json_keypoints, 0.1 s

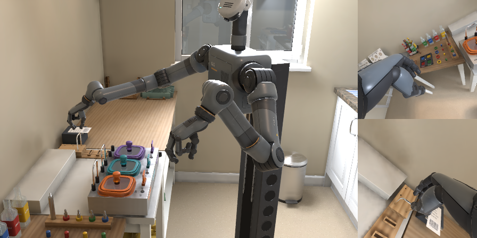R 704 -455 1022, 0 0 -100, 95 -32 0, 18, tips 17 29 123, 25 64 125, 6 64 125, -13 40 67. L 455 436 1239, 0 -1 -100, -100 -1 0, 36, tips 17 -20 124, 26 -73 124, 6 -73 124, -13 -40 67. Base. Camera 819 1409 1767, -31 -88 -36, -94 34 1
{"right": {"points": [703.6, -454.6, 1141.7, 685.6, -448.3, 1021.7, 721.8, -460.7, 1021.7], "thumb": [16.9, 29.4, 123.3], "index": [25.1, 64.4, 124.8], "middle": [5.6, 63.9, 124.9], "ring": [-13.1, 40.4, 66.6]}, "left": {"points": [455.3, 437.0, 1359.4, 427.3, 436.0, 1239.5, 483.3, 436.3, 1239.4], "thumb": [16.6, -20.5, 123.9], "index": [25.9, -72.8, 124.4], "middle": [5.6, -73.1, 124.2], "ring": [-13.1, -40.5, 66.7]}, "base": [0.0, 0.0, 0.000]}

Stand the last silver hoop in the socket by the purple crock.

{"right": {"points": [704.6, -455.7, 1127.5, 686.5, -449.7, 1007.5, 722.8, -461.7, 1007.6], "thumb": [16.7, 29.6, 123.5], "index": [25.3, 64.3, 124.8], "middle": [5.6, 64.1, 124.4], "ring": [-13.2, 40.2, 66.3]}, "left": {"points": [455.0, 437.1, 1359.6, 426.7, 436.1, 1239.6, 483.2, 436.5, 1239.6], "thumb": [16.5, -20.5, 123.9], "index": [25.9, -73.1, 124.4], "middle": [5.6, -73.8, 124.3], "ring": [-13.2, -40.4, 66.8]}, "base": [-0.2, 0.0, 0.000]}
